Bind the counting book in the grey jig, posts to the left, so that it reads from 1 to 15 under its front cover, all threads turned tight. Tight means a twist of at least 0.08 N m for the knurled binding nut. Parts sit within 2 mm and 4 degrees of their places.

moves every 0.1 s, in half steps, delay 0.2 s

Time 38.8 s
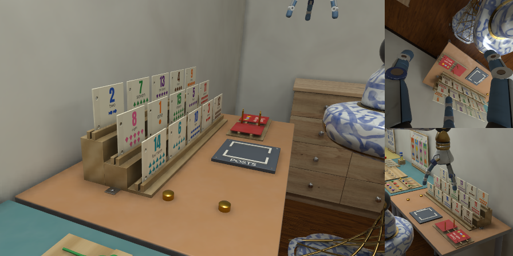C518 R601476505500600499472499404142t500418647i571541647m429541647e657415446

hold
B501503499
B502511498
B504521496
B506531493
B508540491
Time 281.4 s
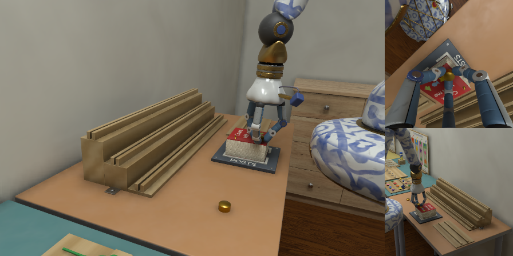C518 R546556410500600500402500522016t500485645i513508645m485508646e585421406

R500500500498616500500
R502500500498616500500
R502500500500614500500
R502500500500614500500
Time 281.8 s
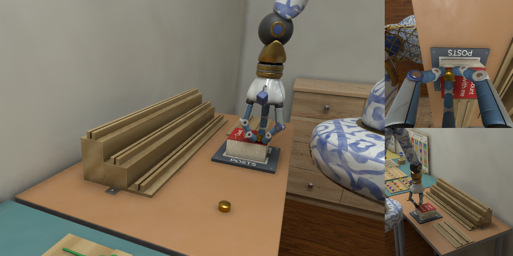C518 R546556410500600500445500583016t500485645i513508645m485508646e584421403

R502500500498608500500t500506498i489496495m513495494
R502500500498568500500t500502499i496499498m504498498
R502500500500524500500t500499500i500501500m499500500
Rt500499500i500501500
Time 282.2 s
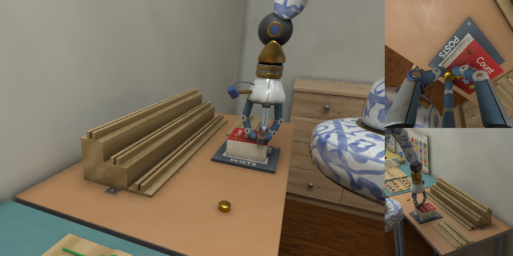C518 R546556410500600500532500595016t500484645i514508645m485509646e583421398

R502500500500500500500t500498500i501501500m498500500
Rt500498499i501501499m497501500
Rt500497499i501502499m496502500
Rt500498500i501502499
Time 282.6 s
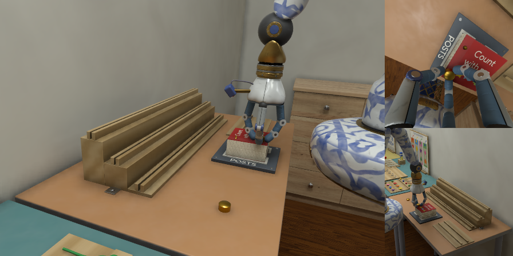C518 R546556410500600500536500593020t500482646i516509646m484509646e583421398

Rm498501500
hold
hold
R498500502500456500500
R498498502502412500500i500499500e505500522
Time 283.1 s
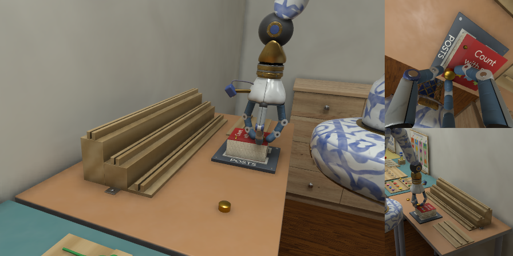C518 R547556410500600500536500593026t500480645i518511645m480510646e583421398

R498498500502396500500
R500500500500394500500t500499501i501500501
R500500500500394500500t500498501i502501501m499501501
R500500500500396500500t500497501
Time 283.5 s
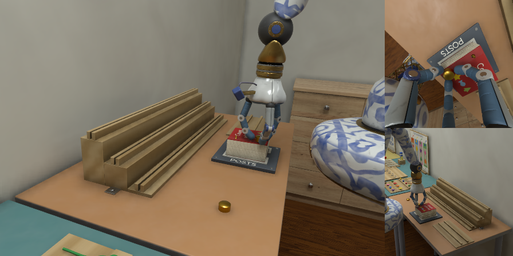C518 R546556410500600501485500599026t500480645i518510645m480510646e584421401

R500498498502396500500i502501501
R498498500502396500500m500501500
R500500500500396500500
R500500500500394500500
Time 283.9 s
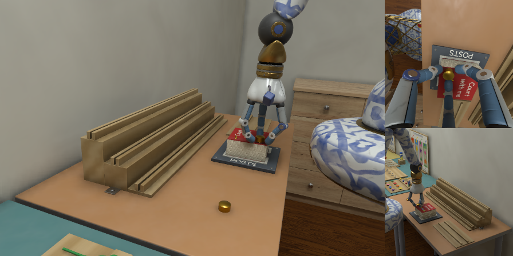C518 R546555410500600501414500550030t500477646i520511646m479511647e585421406

R500500500502394500500
R500500500502396500500
R500500500500396498500
R500498500502396498500e505506530
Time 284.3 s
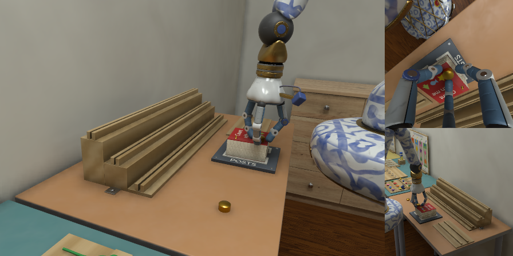C518 R546556410499600500401500483031t500477646i521511646m480512646e586421409

R500498500502394500500
R500500500500394500500
R500500500500396500500
R500500498502396500500
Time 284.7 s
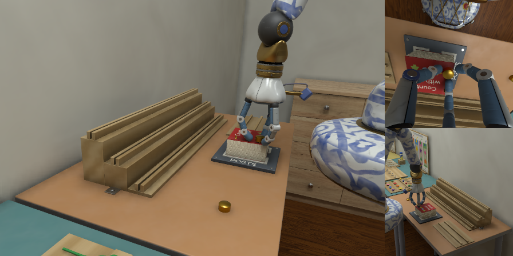C518 R546555410500600500443500418031t500477646i521511646m480512646e587422415

R500500500502396500500
R500498500502396498500i500501500
R500498500502396498500
R500500500500402500500t500502500i498499500m502499500
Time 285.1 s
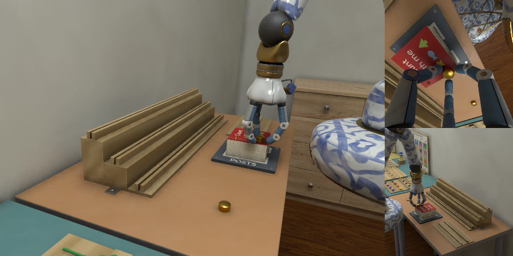C518 R546555410500600500528500404031t500477646i521511646m480512646e589424423

R500500500500438500500t500504500i496498500m504498500
R500500500t500504500i496497500
Rt500504500i496497500m504498500
Rt500502500i497498499m503498499
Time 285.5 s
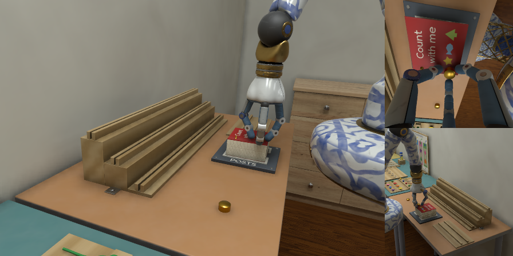C518 R546555410500600500576500434026t500479646i518511647m482511646e590426428

Rt500502499i495497497m504497498
Ri496498497m502498498
Rt500503499i495497498m503498499
Ri496498499m503499499
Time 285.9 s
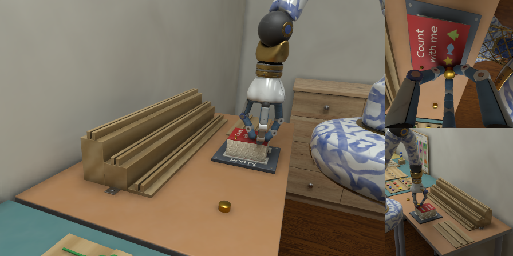C518 R546555409500600500575500434020t500482646i517509646m485508646e589426428

hold
R500498500500508500500
R500500500498548500500
R502500500498590500500
R502498500500610500500
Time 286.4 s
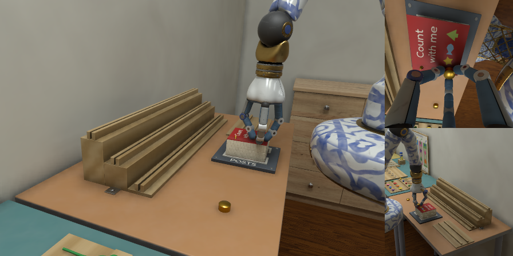C518 R546555409500600500574500432020t500482646i517509647m485508646e589426427

R500498500500612500500t500503499i495498498m503498499
R500498500498614502500i494498498
R500498500498614502500m504497499
R500498500498614500500m504497498
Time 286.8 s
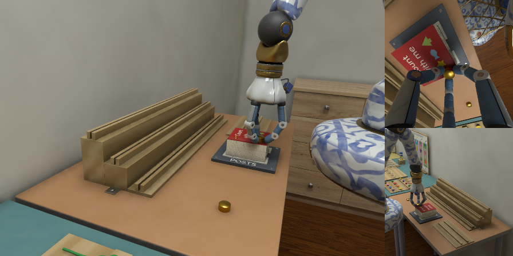C518 R546555410500600500497500400019t500482646i516508646m485509646e588423418

R500500500498614500500
R500500500500614500500
R500498500500612500500
R500498500498612500500
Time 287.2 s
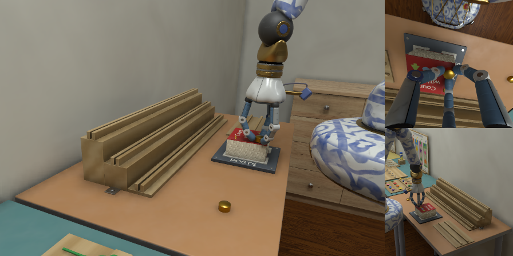C518 R546555410499600500429499429019t500482646i516508647m485508646e587422413

R500498500498614500500
R500498500498614500500
R500498500498614500500
R500498500500614500500
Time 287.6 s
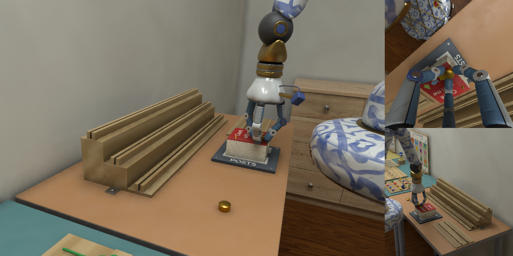C518 R546555410500600500402500518019t500482646i516508647m485508646e586421407

R500498502500614500500
R500498500498614500500
R500498500498614500500
R502498500500614500500
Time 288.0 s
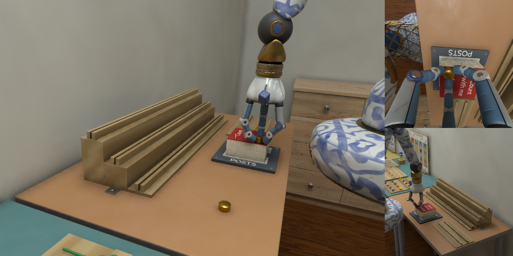C518 R546555410500600500450500586019t500482646i516508647m485508646e584421402

R502498500500614500500
R500498502500614500500
R500498502500614500500
R500498500500614500500e498500488
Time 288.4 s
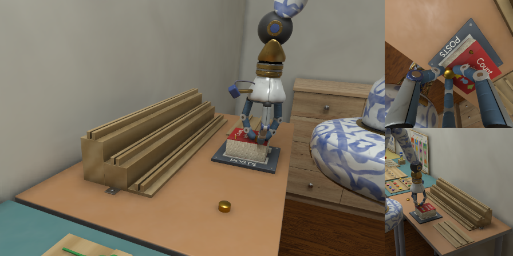C518 R546555410500600500522500598019t500482646i516508647m485508646e584421399

R502500500498612500500
R502500500498612500500
R500498500500606500500i496499499m503498499
R500498500500566498500t500501500i499500500m501499500
